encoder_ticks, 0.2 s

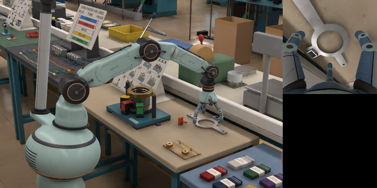R joints 18 54 57 3 61 -135, 607 -203 40, 0 0 -100, -43 90 0, 139, tips 0 -77 147, 67 39 147, -67 39 147. Torso joints 260. Base. Camera -891 -1615 937, 57 74 -35, 79 -61 0
2252,2658,2701,2085,2738,511,139,0,-77,147,67,39,147,-67,39,147,260,0,0,2048

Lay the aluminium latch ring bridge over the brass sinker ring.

2252,2673,2705,2085,2719,511,130,0,-72,148,61,35,148,-61,35,148,260,0,0,2048
